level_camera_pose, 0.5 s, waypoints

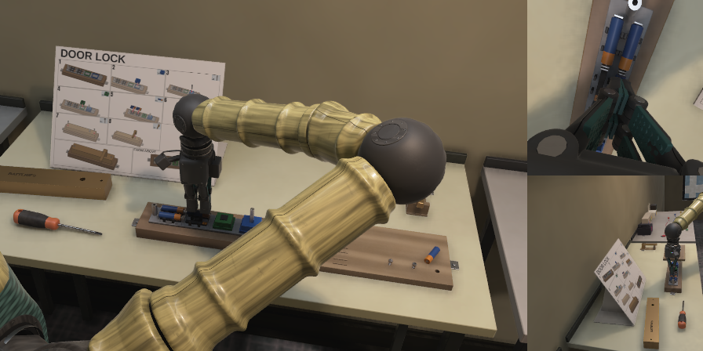R -103 839 957, 1 100 1, 16 -1 99, 0. Base. Camera 910, 3 62 79, 100 -5 0
R474710489501600501516499599000 B500500500

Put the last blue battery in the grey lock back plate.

R491697486501600501543499590025
